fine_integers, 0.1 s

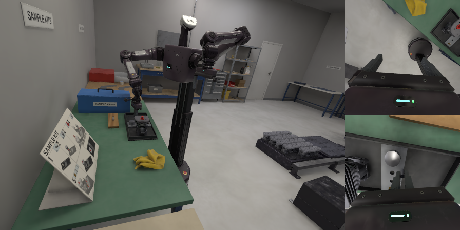R 393 -113 80, 0 0 -100, -27 -96 0, 11. L 333 420 446, 0 0 -100, 0 -100 0, 110. Base. Camera 1197 913 661, -72 -58 -38, -66 74 14
39279,-11252,8017,31107,-4245,2,1051,33257,41975,44577,31404,7,-33,11000,0,0,0

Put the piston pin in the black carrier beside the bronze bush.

36536,-6876,7613,31127,-4244,-17,0,33268,42042,44510,31391,4,-53,11000,4,-16,-2
